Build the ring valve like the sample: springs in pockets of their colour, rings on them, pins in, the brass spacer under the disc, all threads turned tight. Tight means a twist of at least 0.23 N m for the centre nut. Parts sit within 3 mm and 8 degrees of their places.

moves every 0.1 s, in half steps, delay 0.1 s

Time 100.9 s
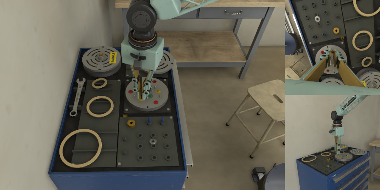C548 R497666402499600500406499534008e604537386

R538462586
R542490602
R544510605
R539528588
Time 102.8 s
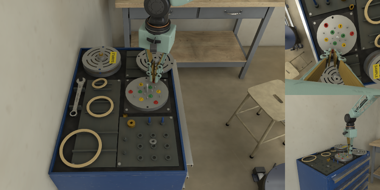C548 R510676432500600500406500534008e610534403

hold
hold
hold
R500502500
R500506500500500500510
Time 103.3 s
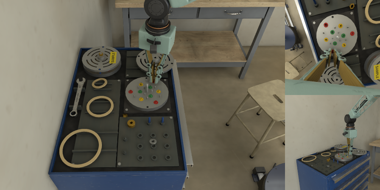C548 R510676432500600500406500534008e609535403

R500506500500500500505
hold
hold
hold
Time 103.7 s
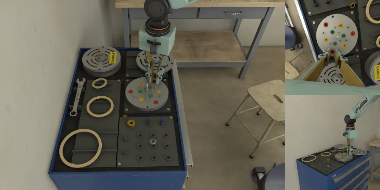C548 R510677432500600500406500534015e609535403

hold
R500494500
R498472501
R494448500500502500500
R480434499501510502500
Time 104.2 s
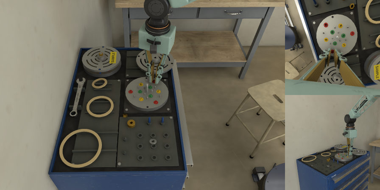C548 R510675432500600500406500534014e610534403

R465436499500522504540
R451452501499544509540
R444470501500564515540
R435488499499574518540
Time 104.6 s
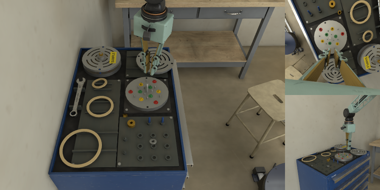C548 R503662432496600500413497550023e611532402

R430494499499576520540
R426500500499574520529
R426502500501572519500
R428502499501570519500
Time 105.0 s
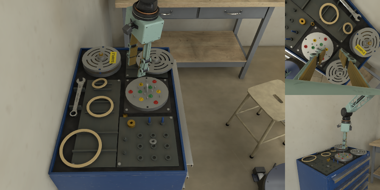C548 R489661432486599505452489587070e608535400

R428502499501568519500
R431500500501566519500
R429502501501566519500
R429504501501568519500
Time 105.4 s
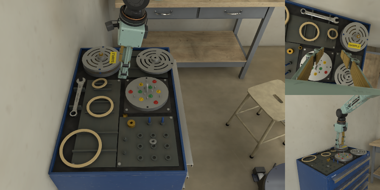C548 R475660432480597513501487599080e602543397

R428504499504568520500
R433506500504568520500
R437512500504568520500
R444520501503570518500
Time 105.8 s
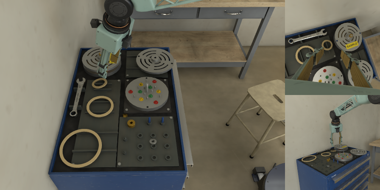C548 R460661432478594524550489586080e593557392

R451538501502554514500
R460552502504530509500
R473560503
R485560500
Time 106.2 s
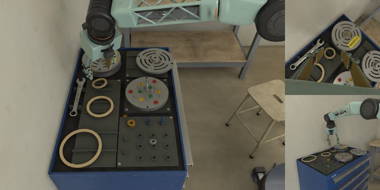C548 R451667433481593532579495561080e583578389

R494542500
R497520499
hold
hold
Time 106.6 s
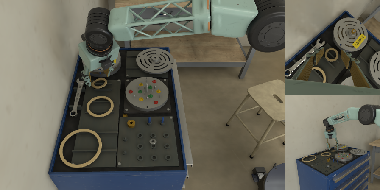C548 R449676433481592534579494560080e581584388

hold
hold
hold
R500514500
R498526501501500502500
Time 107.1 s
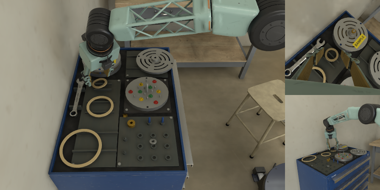C548 R449676433480592534579495561080e581583388

R498526501
R500514500
R500504500
hold
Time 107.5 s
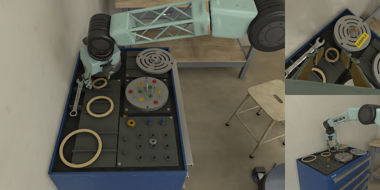C548 R448680433480592534579495561080e581583388

hold
R500498500498500501481
R500500500
hold
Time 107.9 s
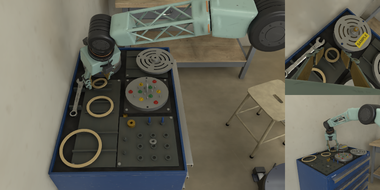C548 R448680433479592534579495561080e581583388

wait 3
R500500500500500500492
hold
hold
R500488500
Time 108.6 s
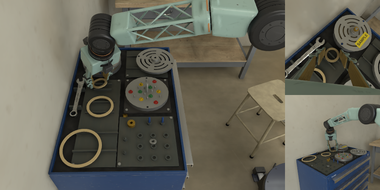C548 R448680433479592534579496561066e581583388

R500474500
R502454499
R506444498
R519432494
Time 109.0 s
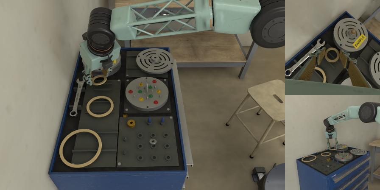C548 R448674433479592534579496561066e582581388

R535430490502500499500
R548444486503496503500
R556470483504494505500
R560486482502494506500
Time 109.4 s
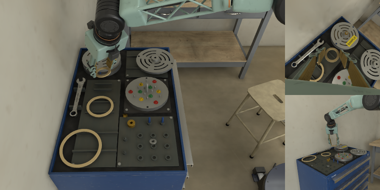C548 R456662430476590535578496562066e589563386

R565488480502494504500
R578492479503492503500
R587498475503492503500
R596498471503492503500
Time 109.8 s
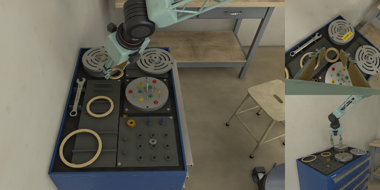C548 R471660426468587537574499567066e602539383

R603500471503492503500
R605504472504492505500
R599512472503492503500
R578532479503494501500
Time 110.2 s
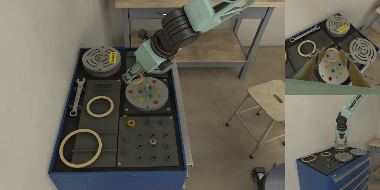C548 R492660420460583538569501572066e617520379

R551548488
R524558496500500496500
R509550501
R503530501
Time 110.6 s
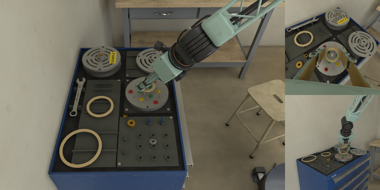C548 R501670417459583537567500574066e621516377

R500510500
hold
hold
hold
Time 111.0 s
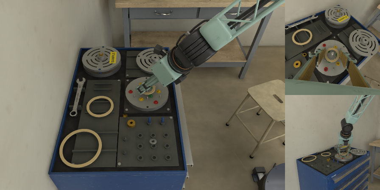C548 R501672417459583537568500574066e619518378

hold
hold
R500506500
R500512500
R500516500
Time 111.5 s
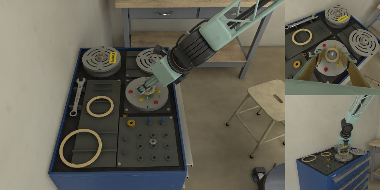C548 R502672417459583537568500574066e619518378

R502512499
R502506499
hold
hold
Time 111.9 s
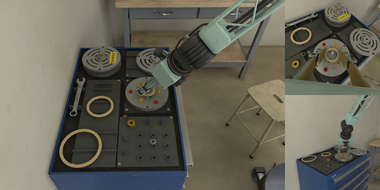C548 R502675417459583538568500574066e618519378

hold
R500500500500500500510
R500500500501500502506
hold
hold
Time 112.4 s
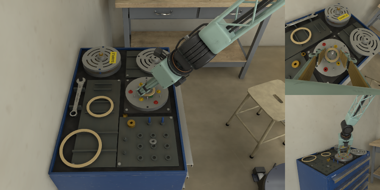C548 R502675417459583538568500574067e618519378

hold
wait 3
R498486501
R497460499
R485446495498500496540
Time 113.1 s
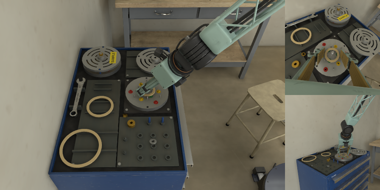C548 R501674417458583538568500574073e618519378

R465452489495500493540
R447466483492500490540
R432478476489500489540
R416488470488498486536
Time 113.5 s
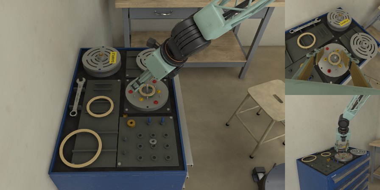C548 R495665415462586535568500574084e619518377

R404502466485498485500
R402504467486498486500
R409500468486498488500
R417506472487498490500
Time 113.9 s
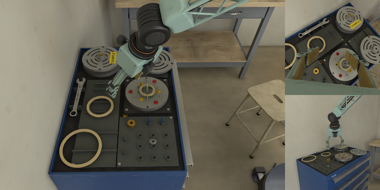C548 R477663408473593526567499574120e606533377

R427510476488498492500
R435510479491498493500
R440522481491498495500
R446544484492498497500
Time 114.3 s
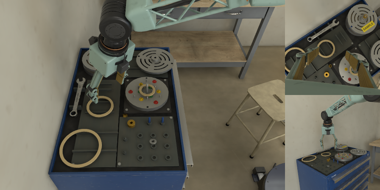C548 R462663402482597518566499575120e592555378

R459558491495500498500
R477562497
R491548499
R498524501
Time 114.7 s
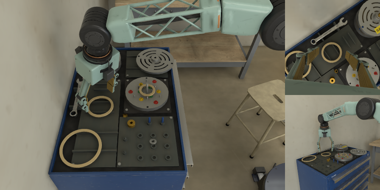C548 R453673399486598513566499575120e583576379

R499508503
hold
hold
hold
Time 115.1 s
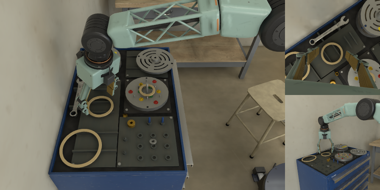C548 R453676400485598514566500575120e583576379

hold
R500500500
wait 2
R500514500
R499526498
R499526498
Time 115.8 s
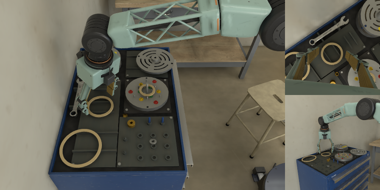C548 R453677400484598514566500575120e583576379

R500514500
R500502500
hold
hold
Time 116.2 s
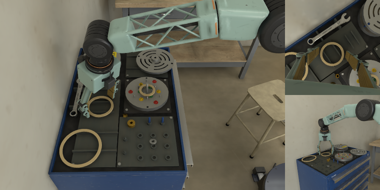C548 R453681399485598514566500575120e582577379

R500500500500500500480
hold
hold
hold
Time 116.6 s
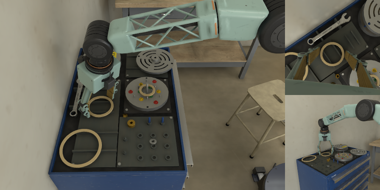C548 R453681399485598514566500575109e582577379

hold
hold
R500486500500500500493
R500462500
R507436501
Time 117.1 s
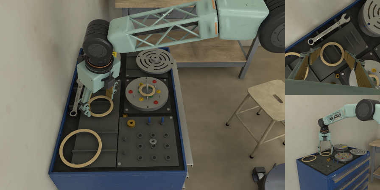C548 R453680399485598514566500575106e582577379

R516424507
R537430515500508500504
R562440524500520500500
R585460532499530498500
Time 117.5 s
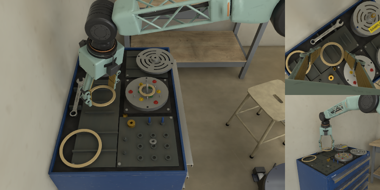C548 R458665402484598514569501572106e587566379

R595480536498532496500
R599496539500532496500
R601500540500532496500
R601500540500532496500
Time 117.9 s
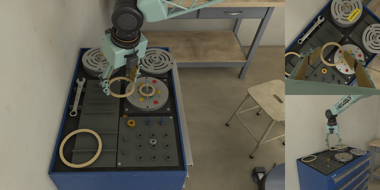C548 R478662409486597518584502555106e599543382

R599504539500534494500
R585520534500530494500
R565538527500522494500
R539552516500512496500
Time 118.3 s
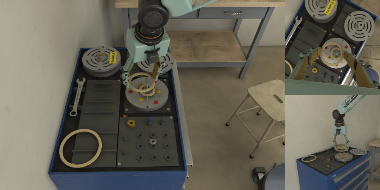C548 R497664417491598520593502536106e609530385

R518554508
R505542502
R501522502
R500506500
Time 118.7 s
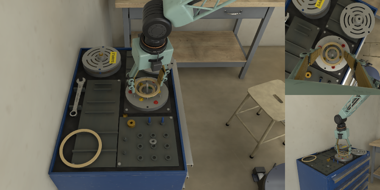C548 R501674418493598520595500532106e608532386

hold
hold
hold
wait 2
R500508500
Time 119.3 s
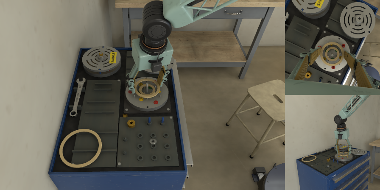C548 R501674418493598520595500532106e608532386

R502514499
R500516500
R500510500
R500506500
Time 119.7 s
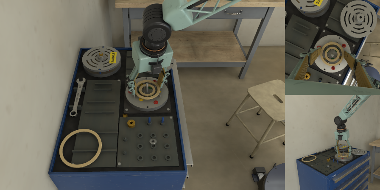C548 R501676418493598520595500532106e607533386

hold
hold
hold
R500500500500502500510
R500500500500502500507
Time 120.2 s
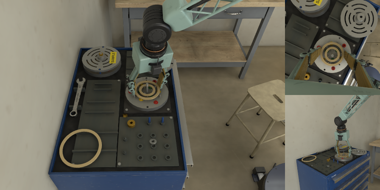C548 R501677418493598520595500532106e607533386

hold
hold
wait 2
R500496500
R499474498
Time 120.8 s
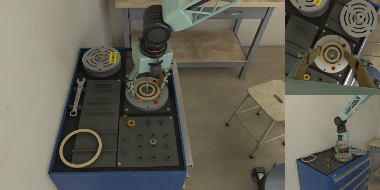C548 R501677418493598520595500532114e607533386

R495448493500498500500
R480432478500486500500
R464436461500474500540
R445458440503458501540
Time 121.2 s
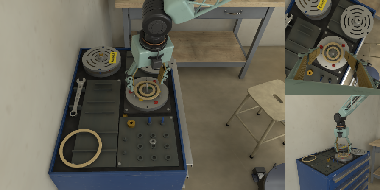C548 R500668416492598520594500535114e609530385

R432478424503444501540
R424496417503438503532
R423502417502440504500
R425500418502440506500
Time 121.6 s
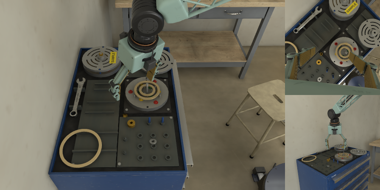C548 R486662402486597517575499566156e607532378

R423502417500440506500
R424504417500442506500
R424502415500442506500
R424502415500440506500
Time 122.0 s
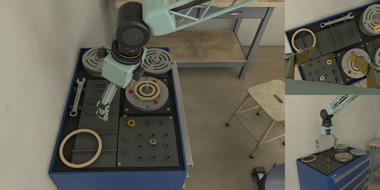C548 R471661385478597511540499592160e601540372

R423502417500440506500
R423502417500440504500
R424506417498440505500
R430522425499440507500
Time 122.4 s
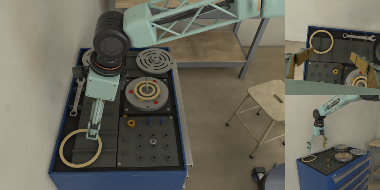C548 R455661367475597502498497600160e592554366

R439540436499444507500
R455556454498464505500
R471566471
R486562486
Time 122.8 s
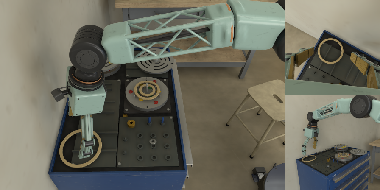C548 R443668353475596493462497592160e583575363

R492556497
R498536501
hold
R501500502
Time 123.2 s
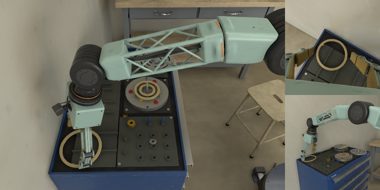C548 R441679352474596492461497592160e581581362

hold
hold
hold
hold
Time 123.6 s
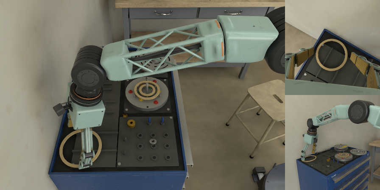C548 R441679352473596491461497592160e581580362

hold
R499514498501500502500
R499526498
R499526498
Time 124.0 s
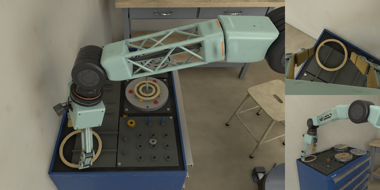C548 R441680352472596492461497592160e581579362

R498516501
R500506500
hold
hold
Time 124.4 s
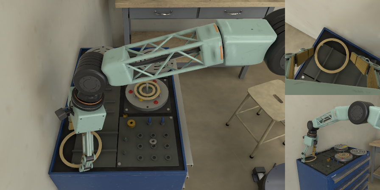C548 R441684352472596492461497592160e581581362

hold
R500500500500500500481
hold
hold
